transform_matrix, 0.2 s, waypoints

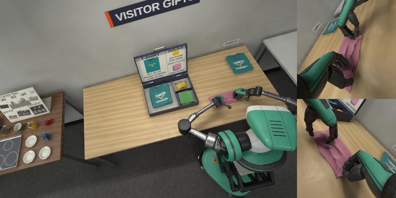R 484 -116 820, -6 11 -99, 87 49 0, 4, tips 15 37 124, 21 56 126, 4 56 126, -12 57 122, -28 59 109. L 469 48 823, -3 3 -100, -69 72 4, 49, tips 15 -15 125, 21 -78 125, 4 -79 125, -12 -80 122, -28 -81 109. Base. Camera -97 583 2270, 48 4 -87, -21 -96 -16
right matrix: -0.482 0.874 -0.061 0.484 0.867 0.486 0.114 -0.116 0.129 0.002 -0.992 0.820; gripper: 0.004; thumb: 0.015 0.037 0.124; index: 0.021 0.056 0.126; middle: 0.004 0.056 0.126; ring: -0.012 0.057 0.122; little: -0.028 0.059 0.109
left matrix: -0.725 -0.688 -0.032 0.469 -0.689 0.724 0.031 0.048 0.001 0.044 -0.999 0.823; gripper: 0.049; thumb: 0.015 -0.015 0.125; index: 0.021 -0.078 0.125; middle: 0.004 -0.079 0.125; ring: -0.012 -0.080 0.122; little: -0.028 -0.081 0.109
base: 0.000 0.000 0.000

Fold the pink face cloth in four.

right matrix: -0.480 0.874 -0.068 0.484 0.867 0.485 0.114 -0.116 0.132 -0.004 -0.991 0.816; gripper: 0.008; thumb: 0.016 0.036 0.124; middle: 0.004 0.063 0.129; ring: -0.012 0.056 0.122
left matrix: -0.725 -0.688 -0.033 0.471 -0.689 0.724 0.032 0.046 0.002 0.046 -0.999 0.823; gripper: 0.027; thumb: 0.015 -0.028 0.125; index: 0.021 -0.066 0.125; middle: 0.004 -0.067 0.125; ring: -0.012 -0.068 0.122; little: -0.028 -0.067 0.109
